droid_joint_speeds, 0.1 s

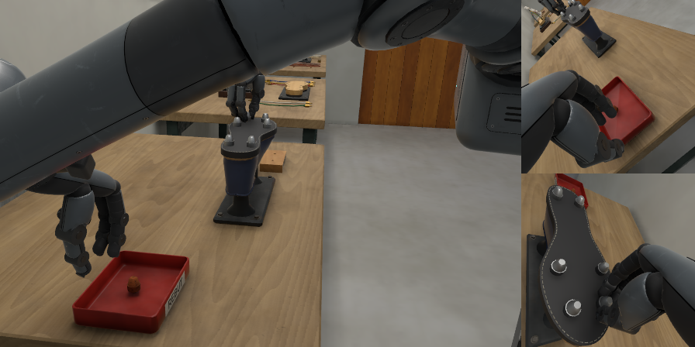R joints 100 76 -106 110 122 -34 -28, 569 -157 176, 0 0 -100, 44 90 0, 10, tips 15 33 124, 25 60 125, 6 57 124, -13 42 57. L joints 73 88 -107 66 -24 75 64, 512 451 136, 0 0 -100, -9 100 0, 30, tips 17 -24 123, 26 -70 125, 6 -70 125, -13 -40 67. Torso joints 650. Base. Camera 164 837 416, 33 -88 -34, -93 -35 2

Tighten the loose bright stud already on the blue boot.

[0.89, -0.12, -1.18, 0.42, -1.13, 0.73, 1.94, 1.00, 0.000, 0.000, 0.000, 0.000, 0.000, 0.000, 0.000, 0.000, 0.000, 0.000, 0.000, 0.000, 0.01, 0.01, 0.00, 0.00, 0.00, 0.02, 0.01, 0.68, 0.000, 0.000, 0.000, 0.000, 0.000, 0.000, 0.000, 0.000, 0.000, 0.000, 0.000, 0.000, -0.012, 0.000, 0.000, 0.00]
